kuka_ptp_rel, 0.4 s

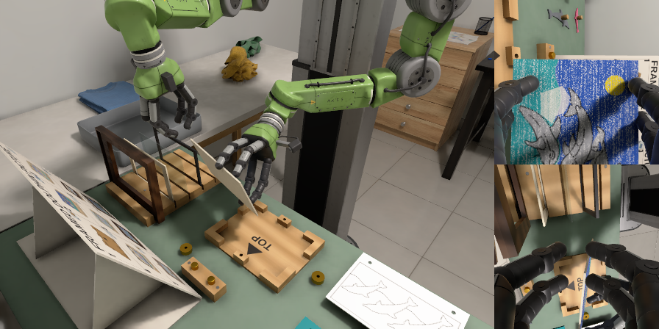R joints -19 2 81 19 124 150 -37, 486 -36 244, -22 2 -98, -97 8 22, 17, tips 18 -17 147, 18 17 146, -18 16 146, -18 -17 146. L joints -41 -39 30 95 95 69 53, 458 127 154, 88 26 -39, 41 -3 91, 86, tips 19 58 149, 18 -44 148, -18 -71 146, -18 69 147. Torso joints 807. Base. Camera 866 528 610, -60 -56 -58, -68 73 0

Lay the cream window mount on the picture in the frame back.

R: PTP_REL {A1 8.82, A2 -20.85, A3 3.28, A4 23.18, A5 6.25, A6 -15.16, A7 -1.49}
L: PTP_REL {A1 13.82, A2 -1.20, A3 9.90, A4 -1.84, A5 23.11, A6 9.91, A7 -34.72}
L: GRIP(82.4)
SET_torso({t1 -3.0})
